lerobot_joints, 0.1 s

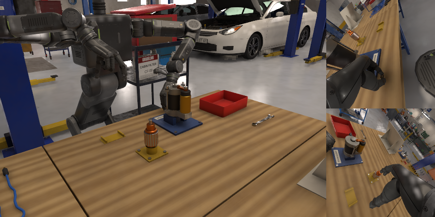R joints 119 74 -105 126 -92 60 -156, 403 -244 1082, 0 0 -100, 86 50 0, 93, tips 15 -7 124, 23 101 125, 6 101 126, -10 40 66, -21 39 60. L joints 89 50 -127 120 52 -22 22, 337 119 823, 0 0 -100, -38 93 0, 2, tips 15 -34 124, 16 -57 125, 7 -46 63, -10 -43 56, -22 -42 51. Torso joints 323. Base. Camera 1148 -737 1312, -64 66 -39, 72 69 -2
{"right_j1.pos": 118.6, "right_j2.pos": 73.8, "right_j3.pos": -105.5, "right_j4.pos": 125.6, "right_j5.pos": -91.8, "right_j6.pos": 60.2, "right_j7.pos": -155.7, "right_grip.pos": 97, "right_thumb_x.pos": 15.0, "right_thumb_y.pos": -7.2, "right_thumb_z.pos": 124.5, "right_index_x.pos": 23.4, "right_index_y.pos": 101.2, "right_index_z.pos": 125.2, "right_middle_x.pos": 6.0, "right_middle_y.pos": 101.0, "right_middle_z.pos": 125.6, "right_ring_x.pos": -9.8, "right_ring_y.pos": 40.4, "right_ring_z.pos": 66.1, "right_little_x.pos": -21.3, "right_little_y.pos": 39.1, "right_little_z.pos": 59.7, "left_j1.pos": 89.5, "left_j2.pos": 50.3, "left_j3.pos": -127.1, "left_j4.pos": 120.5, "left_j5.pos": 52.1, "left_j6.pos": -22.3, "left_j7.pos": 21.5, "left_grip.pos": 2, "left_thumb_x.pos": 15.2, "left_thumb_y.pos": -34.3, "left_thumb_z.pos": 124.1, "left_index_x.pos": 16.5, "left_index_y.pos": -57.2, "left_index_z.pos": 125.2, "left_middle_x.pos": 6.7, "left_middle_y.pos": -45.5, "left_middle_z.pos": 62.7, "left_ring_x.pos": -10.0, "left_ring_y.pos": -42.8, "left_ring_z.pos": 55.8, "left_little_x.pos": -22.2, "left_little_y.pos": -41.7, "left_little_z.pos": 51.1, "t1.pos": 322.5, "forward.pos": 0.0, "left.pos": 0.0, "turn_left.pos": 0.0}

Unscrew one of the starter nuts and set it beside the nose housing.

{"right_j1.pos": 118.6, "right_j2.pos": 73.8, "right_j3.pos": -105.5, "right_j4.pos": 125.6, "right_j5.pos": -91.8, "right_j6.pos": 60.1, "right_j7.pos": -155.7, "right_grip.pos": 97, "right_thumb_x.pos": 15.0, "right_thumb_y.pos": -7.6, "right_thumb_z.pos": 123.8, "right_index_x.pos": 23.4, "right_index_y.pos": 101.4, "right_index_z.pos": 125.2, "right_middle_x.pos": 6.0, "right_middle_y.pos": 100.6, "right_middle_z.pos": 125.6, "right_ring_x.pos": -10.1, "right_ring_y.pos": 40.3, "right_ring_z.pos": 66.6, "right_little_x.pos": -21.0, "right_little_y.pos": 39.1, "right_little_z.pos": 60.2, "left_j1.pos": 87.1, "left_j2.pos": 50.2, "left_j3.pos": -125.9, "left_j4.pos": 119.4, "left_j5.pos": 50.1, "left_j6.pos": -22.2, "left_j7.pos": 22.2, "left_grip.pos": 0, "left_thumb_x.pos": 15.2, "left_thumb_y.pos": -35.8, "left_thumb_z.pos": 123.6, "left_index_x.pos": 16.5, "left_index_y.pos": -54.8, "left_index_z.pos": 124.7, "left_middle_x.pos": 6.7, "left_middle_y.pos": -45.5, "left_middle_z.pos": 62.6, "left_ring_x.pos": -10.1, "left_ring_y.pos": -43.0, "left_ring_z.pos": 55.9, "left_little_x.pos": -21.4, "left_little_y.pos": -41.7, "left_little_z.pos": 51.7, "t1.pos": 322.6, "forward.pos": -0.1, "left.pos": 0.1, "turn_left.pos": 0.0}
